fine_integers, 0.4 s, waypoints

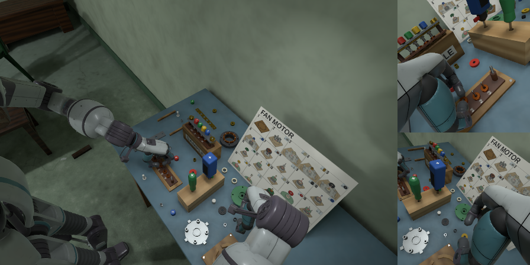R 535 -384 228, -30 7 -95, 76 62 -20, 15, tips 24 33 133, 26 83 135, 8 54 93. L 452 31 35, 0 -11 -99, -96 28 -3, 2, tips 24 -41 133, 27 -72 136, 9 -55 82. Base. Camera 286 -554 999, 32 53 -79, 84 -55 -2
53496,-38366,22789,-12513,-25390,1013,1520,2443,3303,13329,2582,8304,13490,816,5421,9278,45176,3106,3498,18430,-24604,1387,200,2416,-4098,13332,2734,-7190,13576,882,-5486,8171,0,0,0

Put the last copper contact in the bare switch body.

53502,-38391,22803,-12513,-25389,1015,1546,2413,3222,13293,2575,8319,13496,896,5440,9264,45189,3108,2478,18431,-24610,1410,0,2516,-4473,13203,2793,-6815,13402,882,-5486,8071,-1,-11,-3
